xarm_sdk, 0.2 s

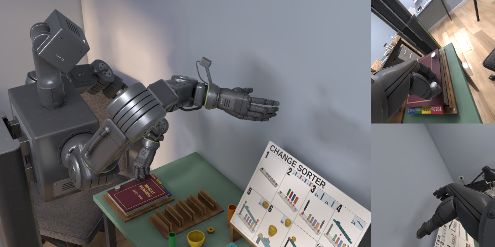R 509 -283 1395, 96 9 -27, 10 -99 5, 81, tips 13 -10 103, 18 89 104, 3 90 105, -11 90 102, -24 88 86. L 397 286 786, 1 0 -100, 87 49 0, 9, tips 15 -27 104, 20 -47 104, 4 -51 104, -8 -34 51, -17 -33 46. Base. Camera -261 -1368 2208, 38 74 -56, 89 -46 -2
right.set_servo_cartesian([508.7, -283.0, 1394.9, 169.9, -73.8, 15.7])
right.set_gripper_position(850)
right.move_thumb(12.5, -10.4, 103.3)
right.move_index(17.8, 89.0, 104.3)
right.move_middle(3.3, 89.6, 105.3)
right.move_ring(-10.6, 89.9, 102.2)
right.move_little(-23.6, 87.8, 85.8)
left.set_servo_cartesian([397.0, 285.7, 786.0, 179.8, 0.3, 119.5])
left.set_gripper_position(98)
left.move_thumb(15.0, -27.3, 104.1)
left.move_index(19.8, -47.2, 104.5)
left.move_middle(4.5, -51.3, 104.4)
left.move_ring(-7.9, -33.8, 51.0)
left.move_little(-17.4, -32.9, 45.8)
base.move(0.0, 0.0, 0.0)

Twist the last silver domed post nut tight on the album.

right.set_servo_cartesian([508.7, -283.3, 1394.7, 170.0, -73.9, 15.7])
left.set_servo_cartesian([396.6, 283.8, 786.1, 180.1, -0.2, 87.6])
left.set_gripper_position(0)
left.move_thumb(12.7, -43.4, 98.0)
left.move_index(18.8, -43.4, 102.5)
left.move_middle(4.6, -44.8, 101.7)
left.move_ring(-8.0, -33.8, 49.8)
left.move_little(-17.3, -32.9, 44.7)
base.move(-0.1, 0.0, 0.0)
